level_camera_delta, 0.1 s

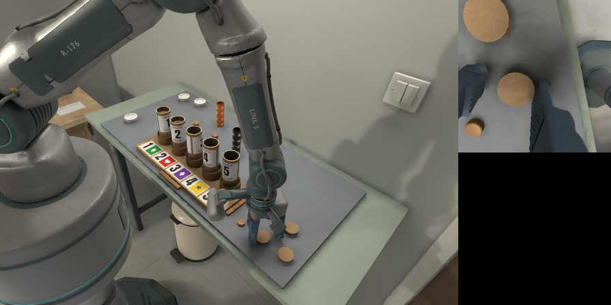R 87 639 435, -1 100 0, -98 -1 -19, 54. Base. Camera 667, 2 63 77, 100 -3 0

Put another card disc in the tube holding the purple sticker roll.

R500502500500500500500 B500500500
